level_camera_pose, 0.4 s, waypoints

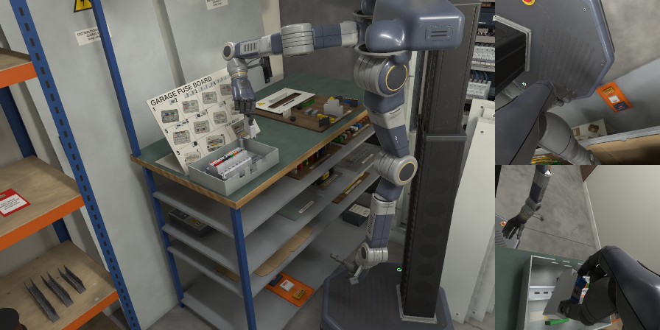R -57 583 1348, -9 100 -3, 29 0 -96, 26, tips 14 18 124, 15 72 125, 7 45 62, -10 43 56, -22 42 51. L 231 1104 1115, -59 38 72, -50 -87 5, 96, tips 15 12 123, 21 -106 124, 4 -106 125, -13 -107 122, -28 -104 102. Base. Camera 1616, -5 50 87, 99 10 0
R486646587491600497529500404026t500500500i500500500m500500500r500500500l500500500 L558776529441538572450413505096t500500500i500500500m500500500r500500500l500500500 B500500500

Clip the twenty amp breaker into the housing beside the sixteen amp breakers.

R480648577493599492569499428011t501517497i502485497m500499501l501500500
